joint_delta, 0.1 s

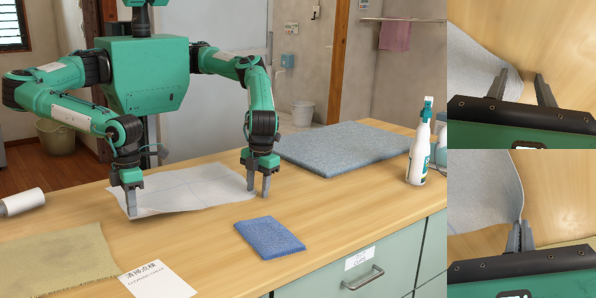R joints 92 42 -101 71 92 -77 -53, 730 -346 42, 7 -1 -100, 99 -14 7, 2. L joints 91 -1 -114 37 -67 79 -44, 767 26 14, -6 -1 -100, 98 20 -6, 45. Torso joints 595. Camera 1638 -673 543, -78 52 -34, 56 83 0

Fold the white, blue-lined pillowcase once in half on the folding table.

R500500500500500499500503 L502509498527497491515490
